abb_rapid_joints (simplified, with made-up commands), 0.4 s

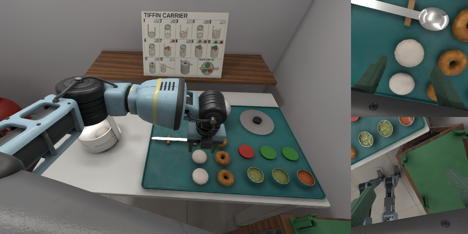R joints 11 121 24 126 119 -79 43, 368 -342 318, 0 -1 -100, 0 -100 1, 110. L joints 100 13 -92 92 -104 85 91, 465 6 79, -1 0 -100, 22 -98 0, 68. Torso joints 427. Base. Head 16 49. Camera 178 21 572, 63 18 -76, 27 -96 0
T_ROB_R: MoveAbsJ [10.7,121.3,24.1,125.8,119.0,-78.8,43.3], v10, fine, tool0;
T_ROB_R: g_MoveTo 110.0;
T_ROB_L: MoveAbsJ [100.3,13.5,-91.6,91.5,-103.6,85.4,91.3], v10, fine, tool0;
T_ROB_L: g_MoveTo 67.7;
Set_torso [426.7];
Set_base [0.0,0.0,0.0];
Set_head [15.8,49.5];

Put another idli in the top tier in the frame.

T_ROB_L: MoveAbsJ [99.0,13.3,-92.5,90.6,-104.9,84.1,91.1], v40, fine, tool0;
Set_head [15.7,49.4];
